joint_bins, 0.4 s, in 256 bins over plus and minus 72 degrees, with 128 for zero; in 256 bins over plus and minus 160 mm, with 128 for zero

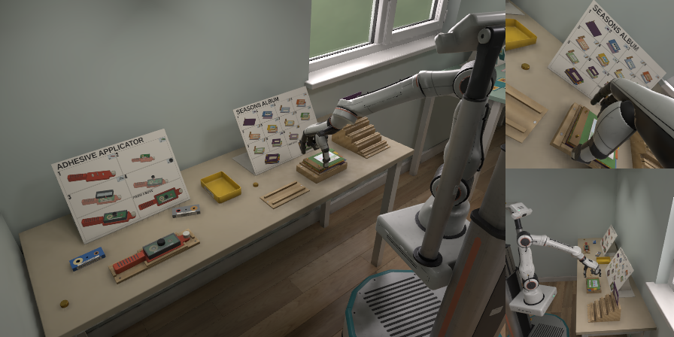R joints -37 -3 124 -41 30 39, 504 292 86, 4 -2 -100, 96 29 3, 78, tips 21 -2 176, 21 134 178, 9 61 105, -14 56 93, -30 56 84. Torso joints 378. Base. Camera -716 944 924, 80 -25 -54, -32 -95 -4

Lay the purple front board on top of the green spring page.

129 126 127 132 131 121 147 128 128 128 128 128 128 128 128 128 128 129 129 128 128 128 128 128 128 128
